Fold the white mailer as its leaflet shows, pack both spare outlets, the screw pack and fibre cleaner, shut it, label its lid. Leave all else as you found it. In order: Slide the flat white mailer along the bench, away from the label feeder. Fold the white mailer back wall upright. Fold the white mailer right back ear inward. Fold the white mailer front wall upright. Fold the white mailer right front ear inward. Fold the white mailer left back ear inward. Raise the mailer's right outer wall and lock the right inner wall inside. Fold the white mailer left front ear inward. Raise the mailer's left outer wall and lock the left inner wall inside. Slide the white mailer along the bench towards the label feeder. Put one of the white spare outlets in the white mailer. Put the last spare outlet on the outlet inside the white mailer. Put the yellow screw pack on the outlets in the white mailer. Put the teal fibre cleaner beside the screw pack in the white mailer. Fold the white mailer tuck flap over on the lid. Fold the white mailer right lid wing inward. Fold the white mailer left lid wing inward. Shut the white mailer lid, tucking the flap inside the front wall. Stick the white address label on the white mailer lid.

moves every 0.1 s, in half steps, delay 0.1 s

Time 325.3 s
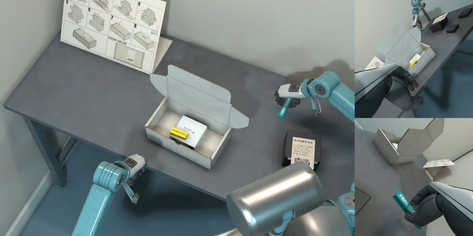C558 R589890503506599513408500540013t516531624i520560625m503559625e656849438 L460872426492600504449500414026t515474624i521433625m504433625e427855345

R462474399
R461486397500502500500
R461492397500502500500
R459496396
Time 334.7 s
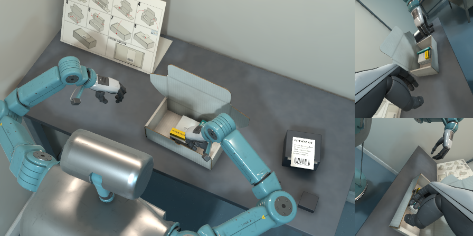C558 R512881455518598494424517563024t515527624i521566625m504566625e563850390 L437872499498600509402500482026t515474624i521433625m504433625e354855471

R567522558 L511394506484474494500
R570524559500502500500 L521396508483472492500
R568524560 L537402510482474493500
R563522555 L554412513482474493500
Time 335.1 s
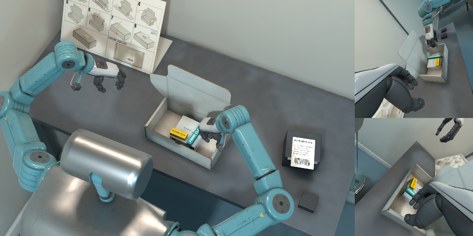C558 R525885466517598493424518563024t515527624i521566625m504566625e561851392 L439851500502600498406501465035t515478624i521428625m504428625e362849478

R541514534 L573428516484474494500
R516504512 L585444520484474494500
L595460522483472492500
L600476524483472492500
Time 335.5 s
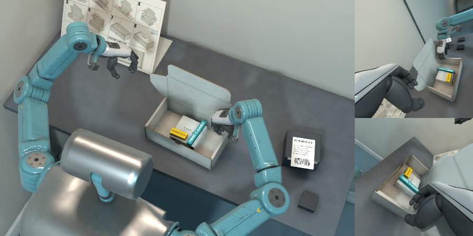C558 R534888474517598493424517563024t515527624i521566625m504566625e559850396 L454835503508599485415500448036t515478624i521428625m504428625e381840486

L603490525485474491500
L604496524485474491500
L604502524485472491500
L604504524485472491500
